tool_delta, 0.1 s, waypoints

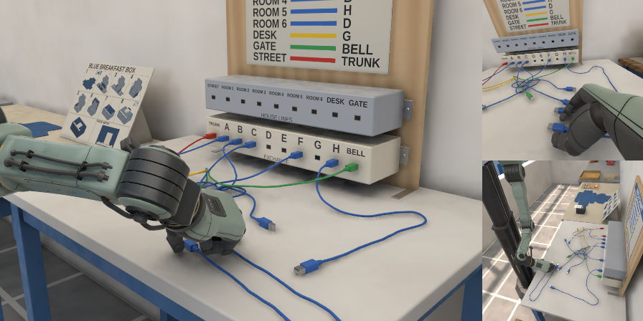R -83 349 752, -34 77 54, 86 2 51, 15, tips 20 32 148, 21 80 150, 8 52 89, -14 48 79. Base. Camera 366, 0 27 96, 100 2 0

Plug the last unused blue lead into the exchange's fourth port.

R499500504500502500485t500515497i501486497m500500496r500500496 B500500500
